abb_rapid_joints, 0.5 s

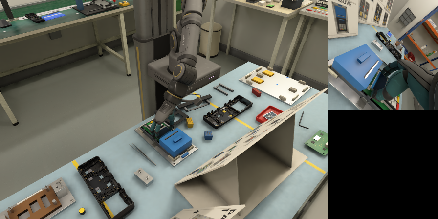R joints 24 27 -22 102 -33 32 73, 375 -383 39, 0 1 -100, 0 -100 -1, 48, tips 13 9 105, 18 69 105, 3 69 105. Torso joints 443. Base. Camera 833 -751 637, -59 48 -64, 64 77 -2
MoveAbsJ [24.4,26.7,-21.7,101.6,-33.3,32.2,73.3], vmax, fine, tool0;
g_MoveTo 47.8;
Set_thumb [12.9,8.5,104.6];
Set_index [17.7,68.6,105.2];
Set_middle [3.5,69.2,105.4];
Set_torso [442.8];
Set_base [0.0,0.0,0.0];

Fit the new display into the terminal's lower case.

MoveAbsJ [24.4,26.2,-21.7,101.6,-33.2,32.7,73.0], vmax, fine, tool0;
g_MoveTo 53.6;
Set_thumb [13.0,5.1,104.6];
Set_index [18.2,71.3,105.3];
Set_middle [3.5,71.2,105.4];
Set_base [0.0,0.1,0.0];
